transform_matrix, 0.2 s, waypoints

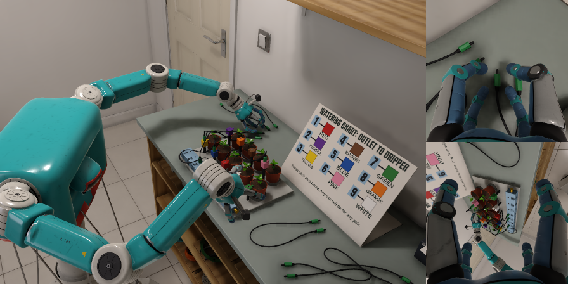R 604 -139 249, 25 60 -76, -96 24 -12, 126, tips 0 -73 123, 72 0 123, 0 72 123, -72 0 123. L 690 510 42, 69 -7 -72, 45 -74 50, 40, tips 0 27 123, 27 0 123, 0 -27 123, -27 0 123. Base. Camera 604 -938 1003, -6 81 -59, 100 8 0
right matrix: -0.111 -0.963 0.247 0.604 -0.761 0.242 0.602 -0.139 -0.639 -0.121 -0.760 0.249; gripper: 0.126; thumb: 0.000 -0.073 0.123; index: 0.072 0.000 0.123; middle: 0.000 0.072 0.123; ring: -0.072 0.000 0.123
left matrix: 0.562 0.451 0.693 0.690 0.673 -0.736 -0.067 0.510 0.480 0.504 -0.718 0.042; gripper: 0.040; thumb: 0.000 0.027 0.123; index: 0.027 0.000 0.123; middle: 0.000 -0.027 0.123; ring: -0.027 0.000 0.123
base: 0.000 0.000 0.000

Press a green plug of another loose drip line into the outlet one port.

right matrix: -0.111 -0.963 0.247 0.604 -0.761 0.242 0.602 -0.139 -0.639 -0.121 -0.760 0.248
left matrix: 0.563 0.451 0.693 0.690 0.672 -0.737 -0.067 0.510 0.480 0.503 -0.718 0.041; gripper: 0.038; thumb: 0.000 0.024 0.123; index: 0.024 0.000 0.123; middle: 0.000 -0.024 0.123; ring: -0.024 0.000 0.123
